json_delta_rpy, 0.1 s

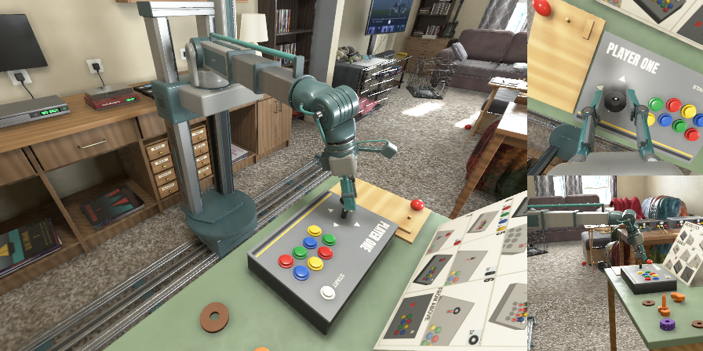R 829 -186 122, 29 14 -95, 42 -91 0, 36. Base. Camera 1004 -672 513, -57 60 -57, 72 69 1

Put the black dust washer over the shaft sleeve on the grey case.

{"arm": {"position": {"x": 0.5, "y": 0.6, "z": -0.1}, "grip": 0.29}}
